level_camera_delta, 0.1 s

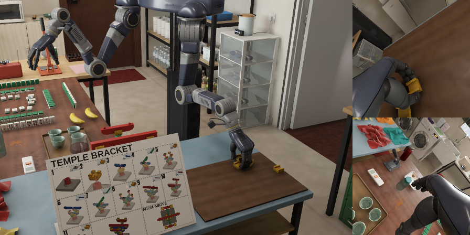R -588 519 1663, 0 100 0, -68 0 -73, 96, tips 15 -12 123, 21 106 124, 4 106 125, -13 107 122, -28 104 102. L 265 811 1307, 0 100 1, -62 0 79, 25, tips 15 -26 124, 24 -66 126, 6 -67 125, -10 -40 60, -21 -40 54. Base. Camera 837, 1 42 91, 100 -1 0

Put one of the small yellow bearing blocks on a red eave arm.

R500500500 L496486500500500500485t502485496i499508498m499507497r500499498l500500499 B500500500
